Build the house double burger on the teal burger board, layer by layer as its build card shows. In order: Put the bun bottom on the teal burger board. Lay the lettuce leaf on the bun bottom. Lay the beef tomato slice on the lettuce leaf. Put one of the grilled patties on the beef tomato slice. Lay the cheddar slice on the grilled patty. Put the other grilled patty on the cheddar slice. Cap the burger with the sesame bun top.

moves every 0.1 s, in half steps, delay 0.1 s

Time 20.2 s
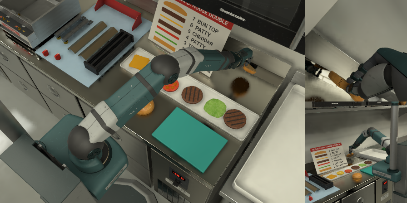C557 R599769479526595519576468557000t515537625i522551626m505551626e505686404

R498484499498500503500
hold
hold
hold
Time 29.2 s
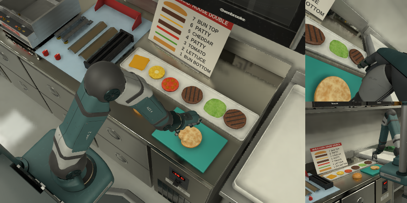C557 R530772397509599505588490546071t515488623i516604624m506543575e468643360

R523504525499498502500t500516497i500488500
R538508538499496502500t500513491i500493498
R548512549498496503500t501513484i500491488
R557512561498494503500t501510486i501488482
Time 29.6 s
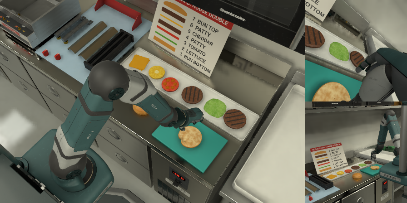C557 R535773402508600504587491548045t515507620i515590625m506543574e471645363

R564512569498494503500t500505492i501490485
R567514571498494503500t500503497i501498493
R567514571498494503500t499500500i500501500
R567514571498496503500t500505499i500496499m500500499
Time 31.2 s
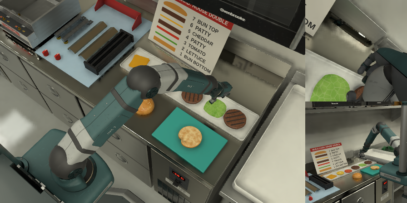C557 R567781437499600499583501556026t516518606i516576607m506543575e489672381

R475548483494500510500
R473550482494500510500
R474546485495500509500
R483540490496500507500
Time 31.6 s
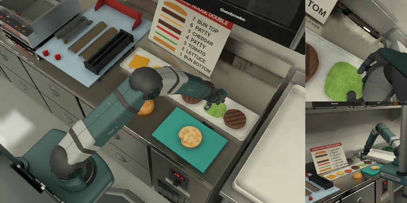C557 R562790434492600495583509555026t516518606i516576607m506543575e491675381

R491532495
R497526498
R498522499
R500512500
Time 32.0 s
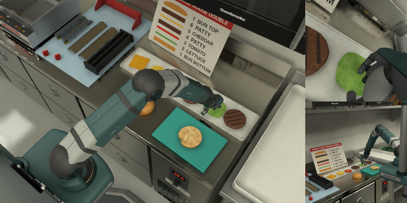C557 R559798432489599493583513555026t516518606i516576607m506543575e492678383

hold
R502502504
R507502508
R510500510499498502500
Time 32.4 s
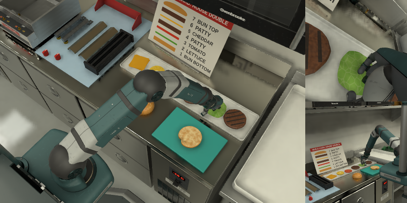C557 R559799432489599493583513555026t516518606i516575607m506543575e493680383

R512500511
R509502512
R509502512501500498500i499501501
R505502507505500491500
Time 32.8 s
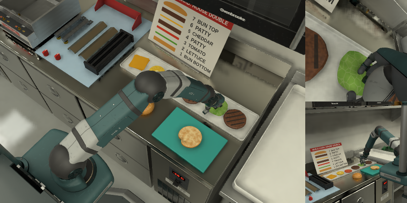C557 R561799435489599493582513556026t516518606i516575607m506543575e493682384

R502506501509500484500
R498508499510500483500i499502501
R498508499510500483500
R500506500506500490500
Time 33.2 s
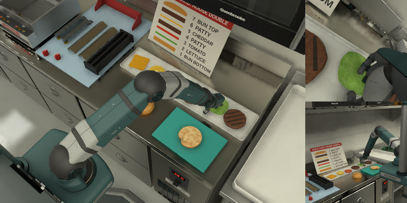C557 R562800436498600499583502556026t516518606i516575607m506543575e493681384

R500504500502500497500
Rt501505500i501495500
hold
Ri501495500
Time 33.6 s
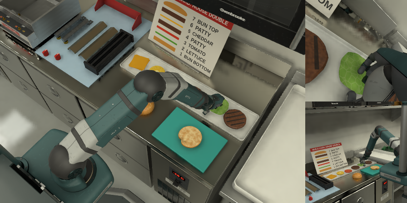C557 R562800436503600502583496556026t516519606i516575608m506543575e493681384

Ri500495500
Ri500495500
Rt500497500i501495500
Rt500496500i501495500
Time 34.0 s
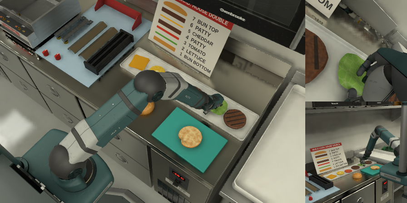C557 R562800436503600502583496556018t517523606i517569608m506543575e493681384

Ri501495500
R498504499i500496501
Ri500496501
Ri500495500
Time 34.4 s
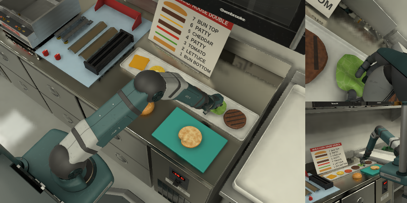C557 R563800436503600502583496556018t516520606i518563607m506543575e493681384

hold
Ri501495500
Ri501496500
Ri501496501
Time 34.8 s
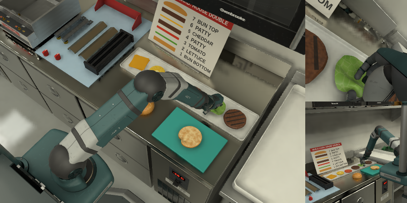C557 R562800436503600502583496556016t517520606i518558607m506543575e493681384

Ri500496501
Ri500496500
Ri500495500
hold
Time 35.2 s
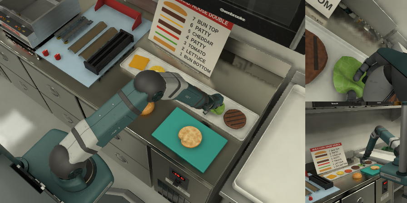C557 R563800436503600502583496556014t517519606i519554608m506543575e493681384

Ri501496500
Ri500500501
Rt500502500i500498499m500500499
Rt500505500i500497498m500500497
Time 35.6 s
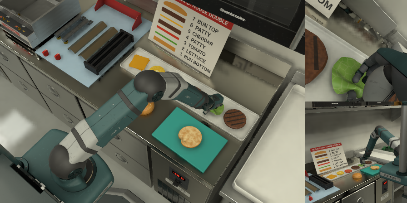C557 R562800436503600502583496556012t517519606i520550607m506543575e493681384

Rt500506499i501496497
Rt501506499i501495497m500500497
Rt501505499i501496498m500500497
Rt501504500i501496499m500500497
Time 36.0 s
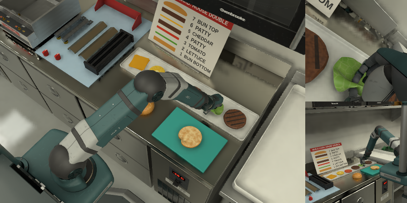C557 R562801436503600502583497556004t517525605i521546604m506543571e493681384

Rt500504500i500498500m500500497
Rt500503500m500500497
Rm500500497
R500494500t500503499m500500497
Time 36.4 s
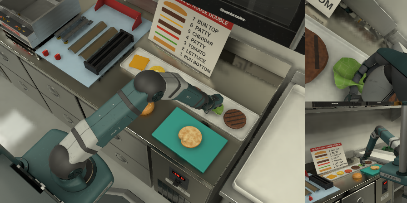C557 R562801436503600502583497556000t517529605i521544605m506543568e493681384

R500482500m500500497
R500470500m500501498
R500462500i500497498m500501498
R500452500m500501499
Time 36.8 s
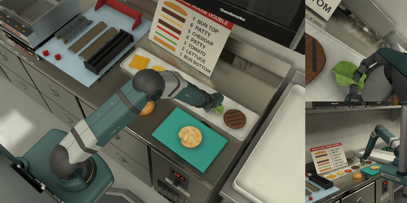C557 R562797436503600502583497556000t517531606i521545605m506544564e492678383

R500440500m500501499
R500434500
R500436500
R500448500
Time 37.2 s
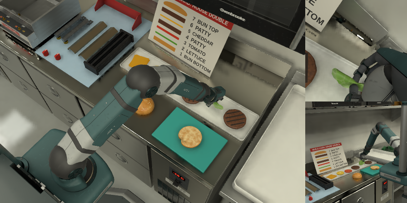C557 R562785436503600502583496556000t517531606i521545605m506545563e488670381

R500464500
R500480500
hold
R502498501
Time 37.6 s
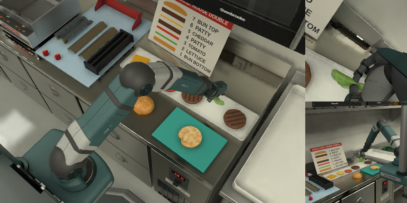C557 R562776436503600502583497556000t517531606i521545605m506545563e485665379

hold
R500500500
hold
hold
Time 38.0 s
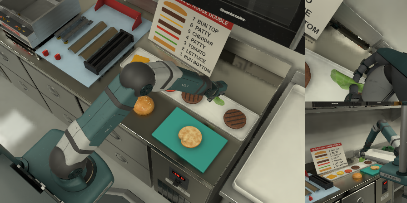C557 R562776436503600502583497556000t517531606i521545605m506545563e485665379

R492498486500502500500t501504498i501496497
R482496471t501508496i501492494m500500501
R470494452500504500500t501511495i502490492
R461494436500506500500
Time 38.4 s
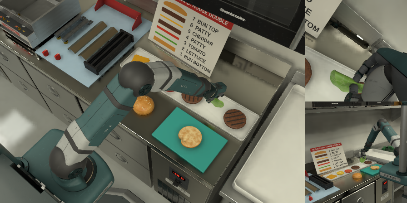C557 R561776433503600502583496556000t518532606i520546606m506545563e484663377

R454492425500508500500t502510494
R449492417500508500500m500500499
R446492413500510500500t502510493
R447494416500510500500
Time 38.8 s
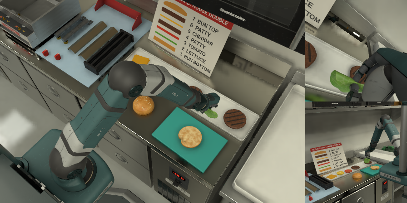C557 R551774417504600502586495551000t517534606i520547607m506545563e479654370

R451510430500508500500
R453528445500506500500
R460544461501504498500
R466552475
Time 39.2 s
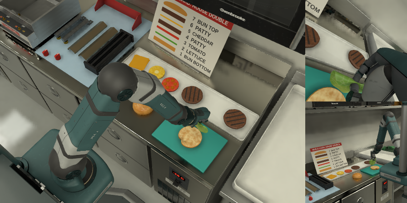C557 R540776402505600503589494545000t517534606i520548607m506545563e475648364

R472546484499500497500
R476538486
R477534489501500498500
R478534490501500498500
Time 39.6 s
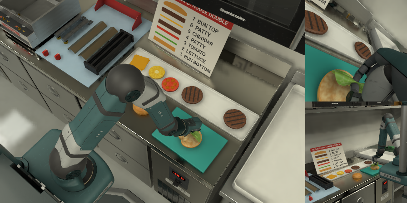C557 R533786397507600503589492545000t517534606i520548607m506545563e479653366

R480530491501500498500
R483522493502500497500t502510495
R491512495t501504497i501497496m500500502
R497504498t500493500i498515500m500499506
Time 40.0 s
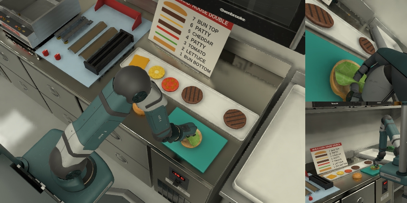C557 R529792395509600505589490545000t517534606i520548607m506545563e483657368

Rt498486501i496526501m500500508
R500500500t498483501i496527501m500498508
Rt498489500i497516500m500500506
Rt500495499i499506500m500499504
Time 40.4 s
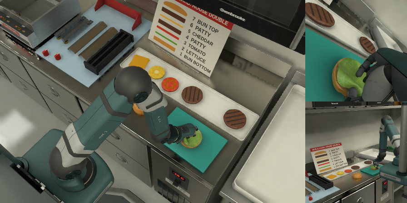C557 R529793395509599505589490545020t516522607i517571608m506544571e484657368

Rm500500502
hold
hold
R500486500
R502470501
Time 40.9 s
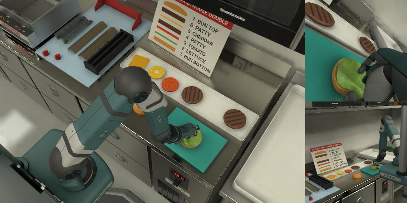C557 R529793395509599505589490545028t516518606i516577608m506543574e484657368

R505456503499500502500
R510448503498500503500
R515440506497500505500
R518436508497500505500
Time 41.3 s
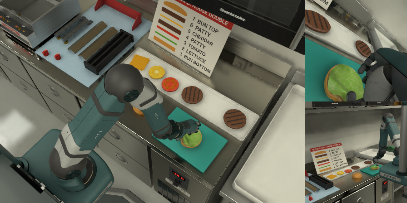C557 R530784395508600504589491545028t516518606i516577608m506543574e477650365

R514448508498500503500
R509466505498500503500
R505482503
hold
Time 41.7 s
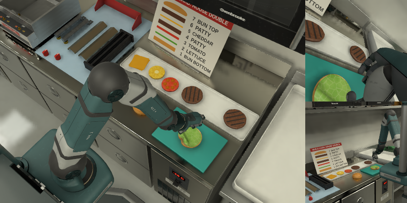C557 R532773397505600502589495545028t516518606i516577608m506543574e469644361

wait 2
Rt501499501i500502501
Rt502490509i500514505m499503511
Rt502475514i501533506m498527535
Rt500460507i504543500m498565538
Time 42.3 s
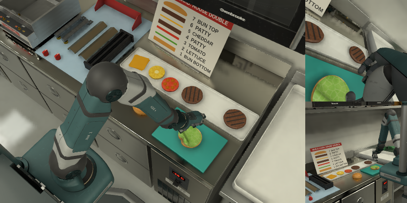C557 R533772397504600502589495545029t516517607i516578608m506543575e469644360

Rt498457492i505536494m499579520
Rt496471488i504521493m500557501
Rt498486490m500526493
Rm500510495
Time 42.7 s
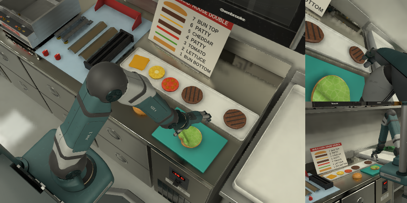C557 R533772397504600502589495545096t516470613i520627608m504620613e469644360

Rt501498497
R498502508500498500500t501507507i500488510m500490509
R496502523500494500500t500513510i500487510m500489510
R492504542501490498500i500486510m500488509
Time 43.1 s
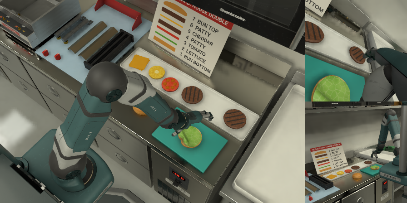C557 R532772398504600502589495546096t515465609i521628609m504627611e469644361

R486506559501486498500t500509505i500486509m500487508
R483508578501482498500i500488507m500487507
R479508592501480498500t500503502i500492504m500495503
R478510598503480499500t500503502i500495502m500495502
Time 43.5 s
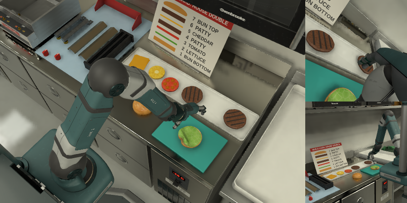C557 R530774410505600503584494555096t515478618i521610623m504610624e469646366

R477510600503480499500t500505503m500498501
R475510599503480499500t500508504
R474510601503482499500t500505501i500495502m500497501
R474510601503482499500t500501500i501500500m500499500
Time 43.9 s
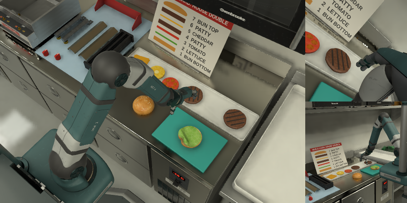C557 R525776431505600504574493567096t515484621i521605624m504606625e469650376

R474510601503482499500t500506502i500498501m500498500
R475508599503484499500t500503501i500502499m500501499
R476508597503484499500t500502501
R477508591503486499500
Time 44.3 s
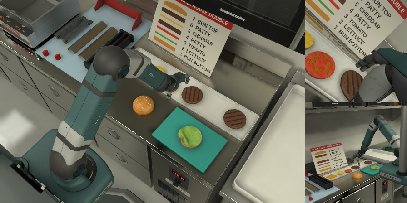C557 R520778452505600506565492576096t515490623i521603625m504604625e468656386

R480508579503488499500
R484506563503490499500i500501500
R489504542503494499500
R492502526
